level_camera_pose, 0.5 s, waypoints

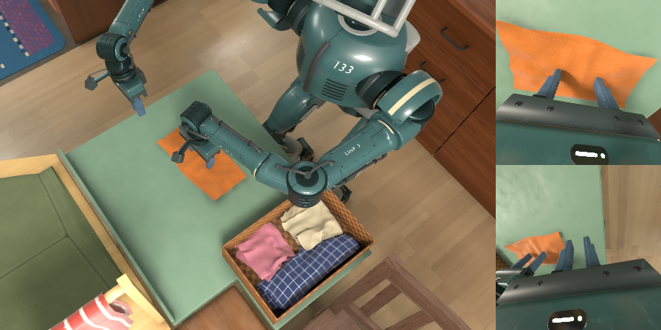R -250 1132 686, 15 97 -21, -58 26 77, 20. L -77 1189 574, 1 100 1, -67 0 74, 62. Base. Camera 1212, 4 91 42, 100 -4 0
R438783422515597479442526577020 L481797393501600501433500574062 B500500500

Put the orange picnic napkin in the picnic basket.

L481800393500600501433500574062
